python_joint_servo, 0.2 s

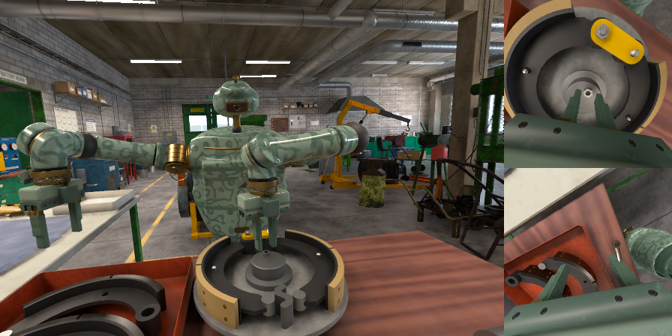R joints 139 66 -120 97 -113 111 -91, 510 -413 153, -1 -1 -100, -99 14 1, 74. L joints 117 19 -99 91 -111 103 59, 532 59 111, 0 1 -100, -36 93 1, 26. Torso joints 204. Base. Camera 1040 13 358, -99 4 -14, 5 100 -4
right.servo_j([2.426, 1.156, -2.096, 1.689, -1.970, 1.932, -1.583])
right.gripper.move(0.074)
left.servo_j([2.033, 0.339, -1.727, 1.590, -1.941, 1.805, 1.034])
left.gripper.move(0.026)
torso.move(0.204)
base.move(0.000, 0.000, 0.000)

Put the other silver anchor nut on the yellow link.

left.servo_j([2.032, 0.341, -1.725, 1.596, -1.945, 1.802, 1.051])
